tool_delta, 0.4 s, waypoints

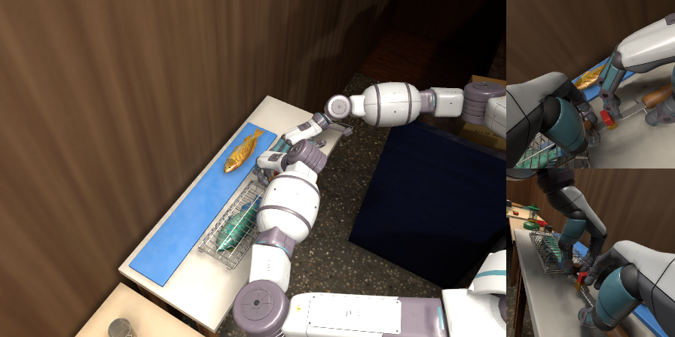R 130 1121 896, -28 88 -38, -90 -38 -21, 43, tips 21 25 153, 33 87 154, 9 91 154. L 77 1114 830, 2 100 4, 84 0 -54, 11, tips 22 -41 153, 30 -73 154, 6 -72 154. Base. Camera 1167, 1 79 62, 100 -1 0

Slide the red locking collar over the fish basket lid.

R497498492500500499504t500500500i502507501m500500501 L501500501500500500489t500498500i500500500m500500500 B500500500
